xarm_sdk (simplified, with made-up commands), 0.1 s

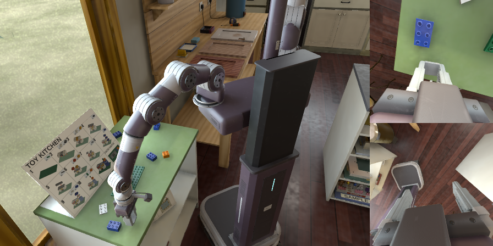R 260 -397 306, 0 0 -100, 0 -100 0, 94. L -109 628 38, -1 0 -100, 81 -59 -1, 31. Base. Camera -754 634 945, 74 -30 -60, -41 -91 -5
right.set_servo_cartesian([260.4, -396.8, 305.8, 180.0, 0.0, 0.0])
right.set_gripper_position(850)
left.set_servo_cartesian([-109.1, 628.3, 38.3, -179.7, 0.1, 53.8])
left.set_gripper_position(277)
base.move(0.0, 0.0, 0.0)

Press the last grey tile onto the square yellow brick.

right.set_servo_cartesian([260.8, -396.9, 305.7, 180.0, 0.1, 0.0])
left.set_servo_cartesian([-61.2, 616.8, 60.5, -180.0, 0.2, 53.7])
left.set_gripper_position(0)
base.move(-0.1, 0.1, 0.0)
